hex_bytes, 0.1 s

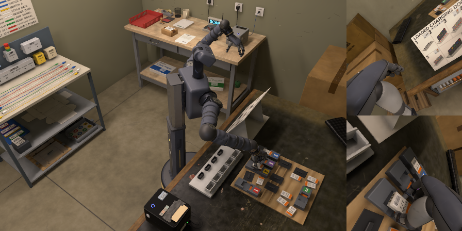R 476 1453 1168, 15 94 -32, 58 18 80, 19, tips 16 23 124, 15 69 125, 7 45 63, -10 43 56, -22 41 51. L 416 1107 1953, 0 100 0, -82 0 57, 96, tips 15 12 123, 21 -106 124, 4 -106 125, -13 -107 122, -28 -104 102. Base. Camera 2362, -3 66 75, 100 4 0

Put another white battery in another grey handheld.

80F7FE8108098397EFF65800800800800800800800800800800800800800800800800800800800800800000800800800800800800800800800800800800800800800800800800
